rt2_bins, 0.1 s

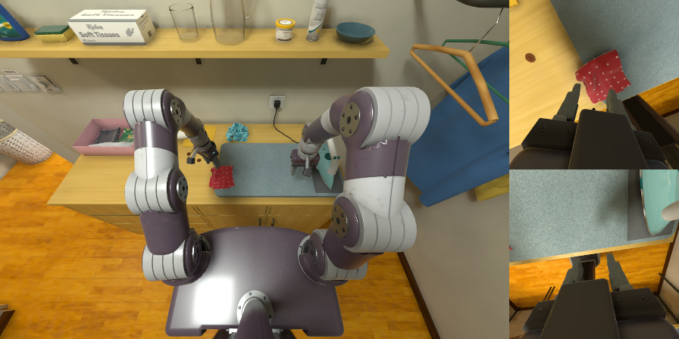R 392 -187 1071, 0 -1 -100, 3 -100 1, 46. L 476 199 1010, -2 -12 -99, -58 -81 10, 50. Base. Head 0 57. Camera 12 0 1679, 54 0 -84, 0 -100 0

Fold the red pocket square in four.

0 128 128 128 128 128 128 130 129 125 128 135 127 118 119 128 128 128 128 128
